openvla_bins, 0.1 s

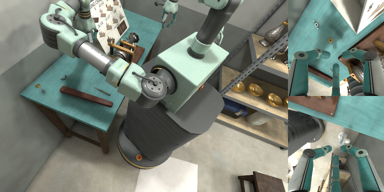R 142 -482 937, -18 53 83, 52 -66 54, 27, tips 0 -22 147, 18 11 147, -18 10 147. L -323 -321 821, -17 53 83, 55 -65 53, 33, tips 0 25 133, 21 -12 133, -21 -12 133. Base. Camera 1522, 18 -53 -83

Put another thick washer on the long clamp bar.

128 128 128 128 128 128 48 128 128 128 128 128 128 128 128 128 122 137 140 128 128 129 61 128 128 128 128 128 128 128 128 128 128 128 128
